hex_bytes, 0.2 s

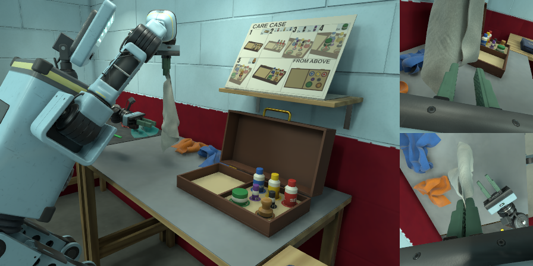R -145 65 1281, 0 100 1, -80 0 -61, 2. L -215 297 1281, 90 13 -42, -43 1 -90, 26. Base. Camera 477, 1 25 97, 100 -3 0

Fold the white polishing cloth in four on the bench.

800800800800800800FFF8067F1874800800800C3F800800800
